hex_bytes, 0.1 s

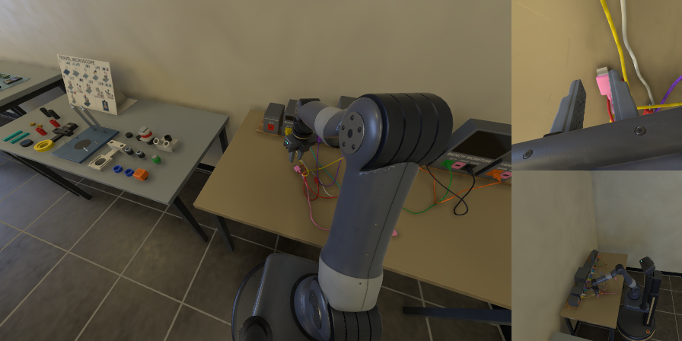R 166 533 477, 0 100 -1, 93 0 37, 28. Base. Camera 593, 0 79 61, 100 0 0

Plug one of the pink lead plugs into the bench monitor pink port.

8207F8875800800800BEE800800800
